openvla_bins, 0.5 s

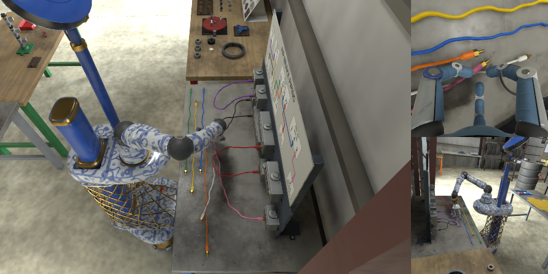R 40 8 1566, -10 24 97, 67 -70 25, 27, tips 0 -21 132, 19 11 133, -19 11 133. Base. Camera 1305, -3 -59 -81

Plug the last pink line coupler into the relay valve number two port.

123 136 151 127 118 113 37 128 131 127 124 126 128 132 126 129 128 128 128
